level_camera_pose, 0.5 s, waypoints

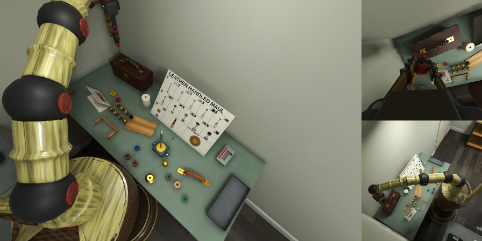R -294 589 853, -1 100 0, 58 1 -81, 31. Base. Camera 886, 10 87 49, 99 -12 0
R427647463499600500558501419031 B500500500

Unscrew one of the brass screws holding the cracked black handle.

R427646463499600500566501425022
